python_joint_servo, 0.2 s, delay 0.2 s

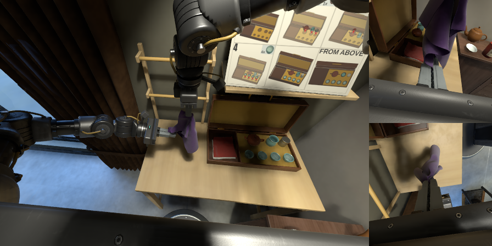R joints 127 -5 -116 99 -56 33 -77, 458 18 402, -1 0 -100, -100 -4 1, 2. L joints 65 49 -102 108 -3 20 57, 468 85 240, 8 -96 -27, -100 -9 1, 2. Torso joints 888. Base. Head 5 52. Camera 126 6 758, 62 5 -78, 8 -100 0
right.servo_j([2.223, -0.081, -2.019, 1.730, -0.969, 0.575, -1.343])
right.gripper.move(0.002)
left.servo_j([1.140, 0.858, -1.782, 1.878, -0.051, 0.342, 0.993])
left.gripper.move(0.002)
torso.move(0.888)
base.move(0.000, 0.000, 0.000)
head.move(0.079, 0.899)

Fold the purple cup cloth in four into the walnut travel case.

right.servo_j([2.205, -0.028, -2.017, 1.795, -0.955, 0.525, -1.319])
right.gripper.move(0.004)
left.servo_j([1.322, 0.915, -1.794, 2.005, -0.272, 0.228, 1.086])
left.gripper.move(0.004)
head.move(0.078, 0.898)
